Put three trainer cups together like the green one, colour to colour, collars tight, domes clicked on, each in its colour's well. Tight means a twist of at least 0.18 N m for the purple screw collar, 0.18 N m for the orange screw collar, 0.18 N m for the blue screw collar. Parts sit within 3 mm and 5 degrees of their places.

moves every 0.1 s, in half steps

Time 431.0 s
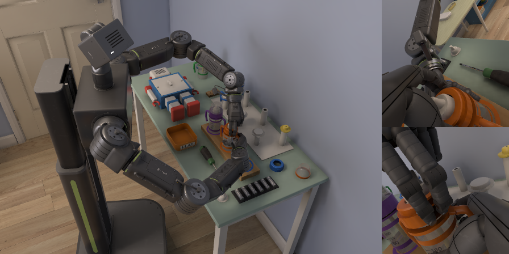C542 R540769533446542573581500559051t512508604i518571605m504571605r489571602l477567592e497736431 L540754533501600502503498600054t513494604i520428605m506428605r492466548l482465543e486696603

L495498496495622502500t499493500i500504500m500504500e553524414
L495498496497582503500t500499500i500501500m500501500
L497498497497544501500t500501500i500499500m500499500
L496498499t500501500i500498500m500498500
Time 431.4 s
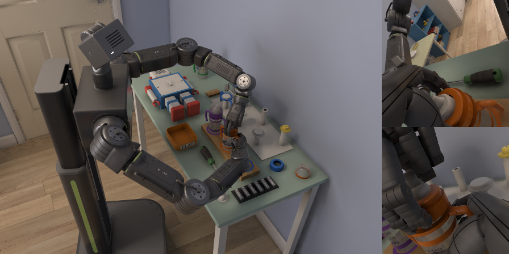C542 R540769533446542573581500559051t512508604i518571605m504571605r489571602l477567592e497736431 L539754533500600500546500589057t513496604i521427605m505427605r492466548l482465543e492699593

Lt500501500i500497500m500497500
Lt499502500i500497500m500497500
Lt499508500i500492500m500493500r500500502l500501502
Lm500493500r500501505l500501503
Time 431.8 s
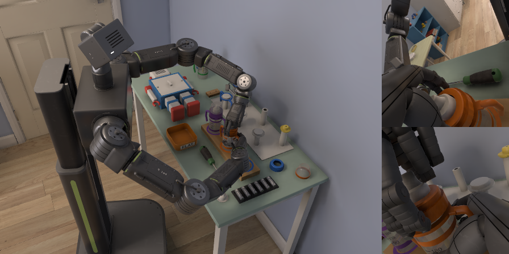C542 R540769533446542573581500559051t512508604i518571605m504571605r489571602l477567592e497736431 L539754533500600500548500588068t513502604i521421606m506421605r492466549l482466544e492699592

Lt500504500i499495500r500500504
L498498499500484500500r500500502l501502503e499494508
L498498499502444501500r500500502
L499498502503404499500l501501502e462468564
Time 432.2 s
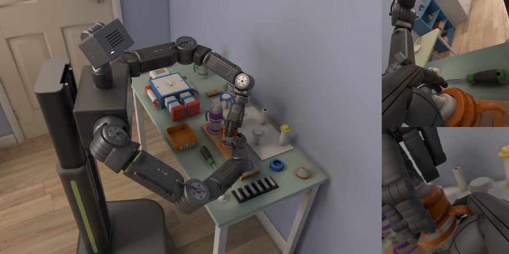C542 R540769533446542573580500559051t512508604i518571605m504571605r489571602l477567592e497736431 L540754533500600501532499595073t513504604i520418606m506418605r492466553l482468548e491698594

L499498502501378498500r500500502
L497498501498370499500r500500502e456436558
L496496499496376499500l500500501
L497496497494384498500
